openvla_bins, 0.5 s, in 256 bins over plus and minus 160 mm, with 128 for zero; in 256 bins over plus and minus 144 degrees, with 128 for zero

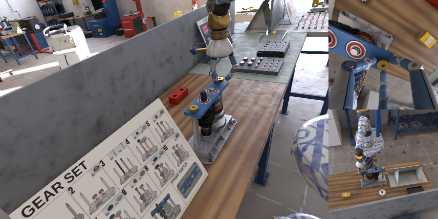R 211 -121 755, 17 82 54, 62 -52 59, 37, tips 0 -27 146, 23 13 146, -23 13 146. Base. Camera 555, -17 -83 -54

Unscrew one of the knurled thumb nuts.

128 128 128 137 172 157 66 128 128 128 128 128 128 128 128 128 128 128 128
